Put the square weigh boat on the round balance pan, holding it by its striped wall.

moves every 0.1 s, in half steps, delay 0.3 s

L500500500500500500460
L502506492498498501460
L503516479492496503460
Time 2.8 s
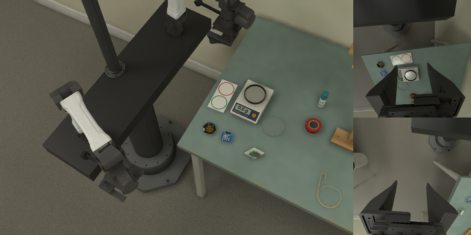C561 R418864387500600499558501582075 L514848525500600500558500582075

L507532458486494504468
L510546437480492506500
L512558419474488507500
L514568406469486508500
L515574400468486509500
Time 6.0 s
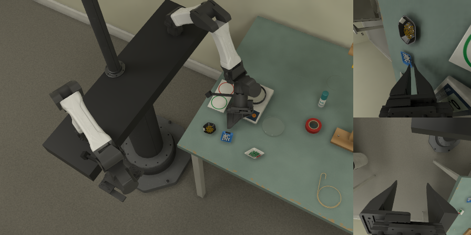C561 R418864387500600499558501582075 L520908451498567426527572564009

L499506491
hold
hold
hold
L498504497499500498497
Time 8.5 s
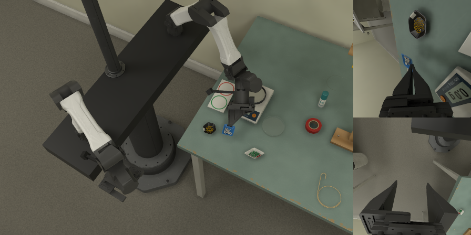C561 R418864387500600499558501582075 L524896454497563422528575560001

L563486588
L566494589
L567498588
L565500584
L557508575
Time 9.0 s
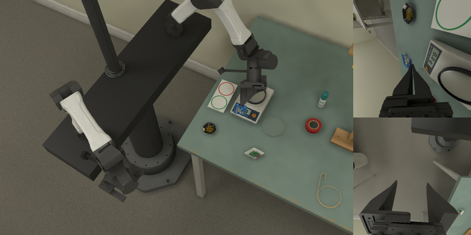C561 R418864387500600499558501582075 L538890473497563422528575560001

L546514561
L532518543
L521518529
L511514517
L505508508
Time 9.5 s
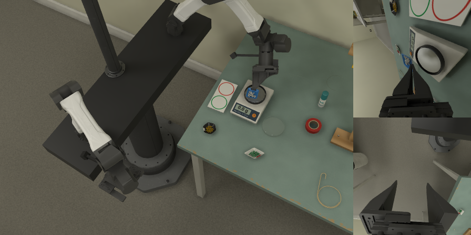C561 R418864387500600499558501582075 L550892488497563422528575560001

L502504503
hold
hold
hold
hold
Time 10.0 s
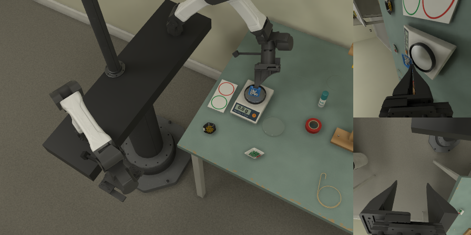C561 R418864387500600499558501582075 L552894491497563422528575560001

L499506503500500500500
L502512506502500499500
L505520511503500498500
L507528512506500498500
L506528510506500498500
L504522507
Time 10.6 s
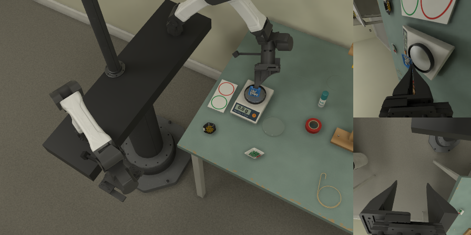C561 R418864387500600499558501582075 L553896492498564423528574561001

L502516503503500498500
L503512501
L504508502
L501506502
hold
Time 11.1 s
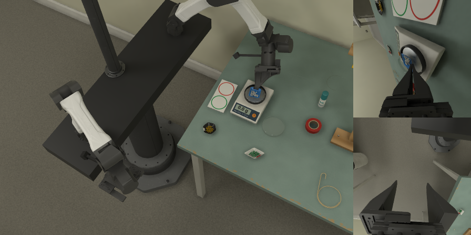C561 R418864387500600499558501582075 L553901494498566425529572563001

hold
L500502500500500500510
L500502500500500500507
hold
hold
L503500501
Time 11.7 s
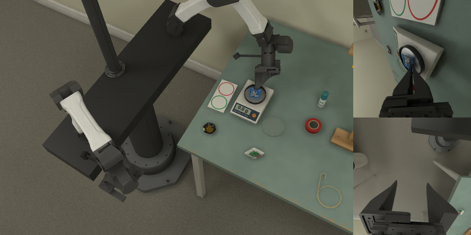C561 R418864387500600499558501582075 L553902494498567425529572563008

L503498505
L505492511
L507484519
L509472525
L510462527
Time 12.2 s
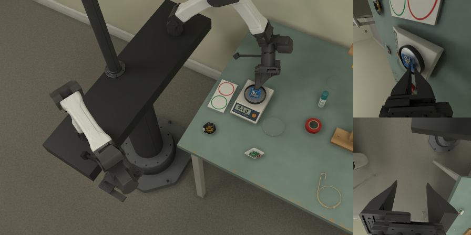C561 R418864387500600499558501582075 L554902494499567425529572563006

L509456525
L505466516
L503482508
hold
hold
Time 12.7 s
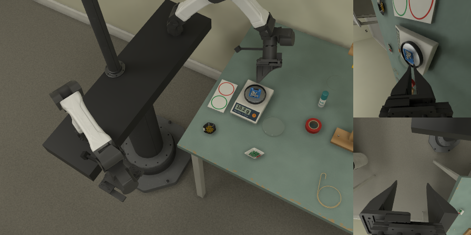C561 R418864387500600499558501582075 L556895500499567426529572564006

L503472505499500498540
L505446511499500498540
L506432513499500498540
L505440511498500501537
L503460508
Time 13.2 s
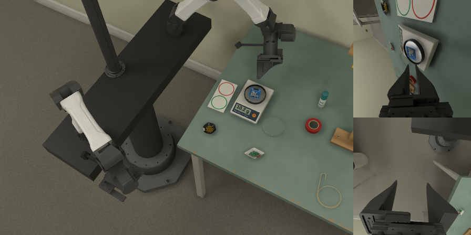C561 R418864387500600499558501582075 L556889502499567425529571564038

L500480504
hold
hold
hold
hold
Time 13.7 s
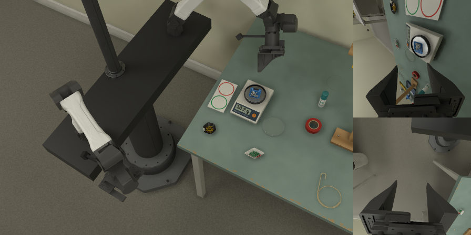C561 R418864387500600499558501582075 L557881503499566425528572563075

hold
hold
hold
hold
hold
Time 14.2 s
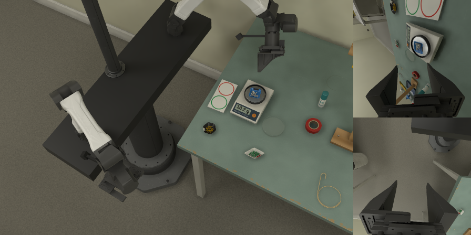C561 R418864387500600499558501582075 L557881503499566425528572564075

hold
hold
hold
hold
hold
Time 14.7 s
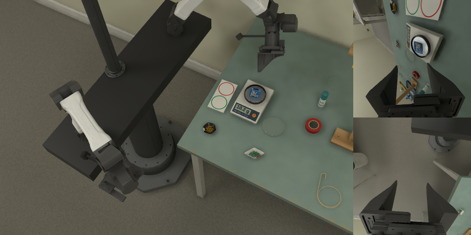C561 R418864387500600499558501582075 L557881503499566425528572564075

done
